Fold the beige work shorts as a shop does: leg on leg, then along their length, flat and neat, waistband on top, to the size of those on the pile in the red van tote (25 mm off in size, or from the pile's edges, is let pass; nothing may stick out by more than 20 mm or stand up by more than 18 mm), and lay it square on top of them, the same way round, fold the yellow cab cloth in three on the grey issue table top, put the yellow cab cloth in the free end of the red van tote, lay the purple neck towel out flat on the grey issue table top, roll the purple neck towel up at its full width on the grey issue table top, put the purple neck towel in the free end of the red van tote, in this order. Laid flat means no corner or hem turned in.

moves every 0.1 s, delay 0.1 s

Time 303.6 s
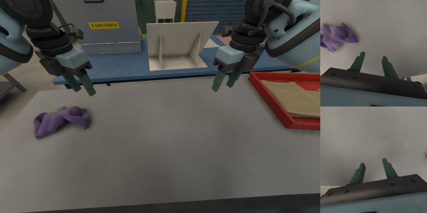C548 R552560327500600500594500533050e610538288 L437560323500600500594500465050e384538280 E497548

B497534502
B497533502
B497533503
B497532503
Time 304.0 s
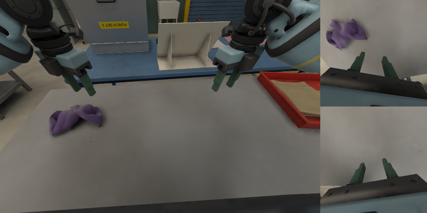C548 R552560327500600500594500533050e610538288 L437560323500600500594500465050e384538280 E497548

B497532502
B497531502
B497530502
B497529503
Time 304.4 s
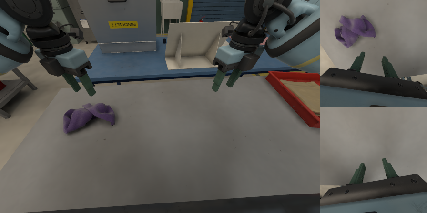C548 R552560327500600500594500533050e610538288 L437560323500600500594500465050e384538280 E497548

B497528502
B498527502
B498527502
B498526502
